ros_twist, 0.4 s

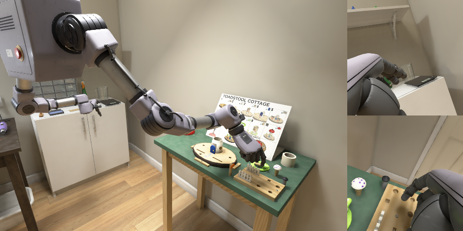R 420 -689 95, 25 -8 -97, -38 -93 -2, 48, tips 15 3 124, 24 90 126, 5 44 74, -11 40 66, -27 38 59. L 500 453 108, 65 29 -70, -39 -66 -64, 96, tips 15 12 123, 26 -105 124, 5 -106 125, -16 -106 122, -40 -102 103. Base. Camera -332 -788 528, 79 52 -33, 55 -83 1

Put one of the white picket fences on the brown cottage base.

right_twist: {linear: {x: 0.053, y: -0.018, z: -0.098}, angular: {x: 0.00, y: 0.00, z: 0.00}}
right_gripper: {position: 0.048}
right_thumb: {thumb_x: 0.000, thumb_y: 0.000, thumb_z: 0.000}
right_index: {index_x: 0.000, index_y: 0.000, index_z: 0.000}
right_middle: {middle_x: 0.000, middle_y: 0.000, middle_z: 0.000}
right_ring: {ring_x: 0.000, ring_y: 0.000, ring_z: 0.000}
right_little: {little_x: 0.000, little_y: 0.000, little_z: 0.000}
left_twist: {linear: {x: 0.000, y: 0.000, z: 0.000}, angular: {x: 0.00, y: 0.00, z: 0.00}}
left_gripper: {position: 0.096}
left_thumb: {thumb_x: 0.000, thumb_y: 0.000, thumb_z: 0.000}
left_index: {index_x: 0.000, index_y: 0.000, index_z: 0.000}
left_middle: {middle_x: 0.000, middle_y: 0.000, middle_z: 0.000}
left_ring: {ring_x: 0.000, ring_y: 0.000, ring_z: 0.000}
left_little: {little_x: 0.000, little_y: 0.000, little_z: 0.000}
cmd_vel: {linear: {x: 0.000, y: 0.000}, angular: {z: 0.000}}
